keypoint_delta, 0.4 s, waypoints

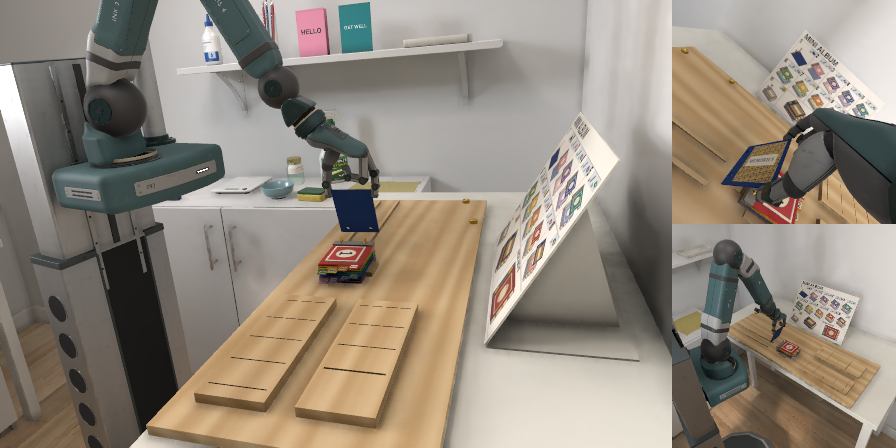R 8 260 983, 2 100 8, 95 1 -30, 52, tips 15 0 124, 16 91 125, 6 43 69. Base. Camera 414, -3 31 95, 100 9 0

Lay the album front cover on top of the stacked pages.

R485528457507501475479501484t501506501i500494501m500500499
